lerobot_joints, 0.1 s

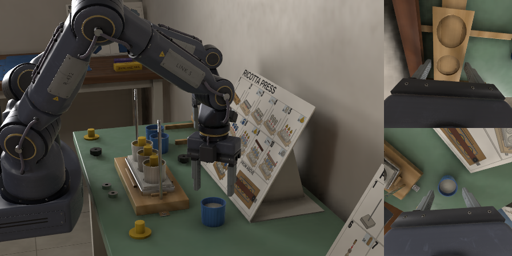R joints 23 26 17 103 -35 54 -36, 448 -301 88, 0 0 -100, 76 -64 0, 71. L joints 14 59 14 55 -34 68 -85, 632 291 33, 0 0 -100, -100 3 0, 83. Torso joints 480. Base. Camera 61 -1455 645, 26 91 -32, 96 -28 0
{"right_j1.pos": 23.1, "right_j2.pos": 26.5, "right_j3.pos": 17.3, "right_j4.pos": 102.9, "right_j5.pos": -34.7, "right_j6.pos": 53.9, "right_j7.pos": -36.2, "right_grip.pos": 64, "left_j1.pos": 13.6, "left_j2.pos": 58.7, "left_j3.pos": 13.7, "left_j4.pos": 55.1, "left_j5.pos": -34.3, "left_j6.pos": 68.2, "left_j7.pos": -84.7, "left_grip.pos": 76, "t1.pos": 479.8, "forward.pos": 0.0, "left.pos": 0.0, "turn_left.pos": 0.0}

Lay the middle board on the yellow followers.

{"right_j1.pos": 23.1, "right_j2.pos": 26.5, "right_j3.pos": 17.3, "right_j4.pos": 102.9, "right_j5.pos": -34.7, "right_j6.pos": 53.9, "right_j7.pos": -36.2, "right_grip.pos": 64, "left_j1.pos": 13.7, "left_j2.pos": 59.0, "left_j3.pos": 13.6, "left_j4.pos": 55.3, "left_j5.pos": -34.3, "left_j6.pos": 67.6, "left_j7.pos": -84.6, "left_grip.pos": 76, "t1.pos": 479.8, "forward.pos": -0.1, "left.pos": 0.0, "turn_left.pos": 0.0}
